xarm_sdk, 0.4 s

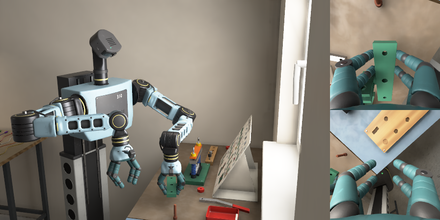R 443 -278 990, 16 -6 -99, -34 -94 0, 31, tips 19 -24 131, 19 24 131, -19 24 131, -19 -24 131. L 448 -14 849, 1 -1 -100, -81 -59 0, 33, tips 19 24 129, 19 -25 130, -19 -25 130, -19 25 130. Base. Camera 1299 -1157 1581, -59 77 -26, 80 60 -2
right.set_servo_cartesian([443.4, -278.5, 990.5, 179.8, -9.9, -20.0])
right.set_gripper_position(240)
right.move_thumb(18.6, -24.0, 130.8)
right.move_index(18.6, 23.7, 131.2)
right.move_middle(-18.6, 24.4, 131.0)
right.move_ring(-18.6, -24.0, 130.9)
left.set_servo_cartesian([448.0, -13.9, 848.7, 180.0, -0.6, -54.0])
left.set_gripper_position(253)
left.move_thumb(18.6, 24.4, 129.5)
left.move_index(18.6, -25.1, 130.2)
left.move_middle(-18.6, -24.9, 130.4)
left.move_ring(-18.6, 24.7, 130.1)
base.move(0.0, 0.0, 0.0)

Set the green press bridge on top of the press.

right.set_servo_cartesian([443.2, -277.8, 990.9, 179.7, -9.9, -20.0])
right.set_gripper_position(242)
right.move_thumb(18.6, -24.1, 130.9)
right.move_index(18.6, 24.0, 131.3)
right.move_middle(-18.6, 24.2, 131.4)
right.move_ring(-18.6, -23.9, 130.8)
left.set_servo_cartesian([438.8, 76.4, 953.8, 179.9, -0.2, -58.2])
left.set_gripper_position(140)
left.move_thumb(18.6, 3.4, 122.5)
left.move_index(18.6, 9.0, 115.1)
left.move_middle(-18.6, 9.1, 115.4)
left.move_ring(-18.6, -9.3, 115.2)
base.move(0.1, 0.0, 0.0)
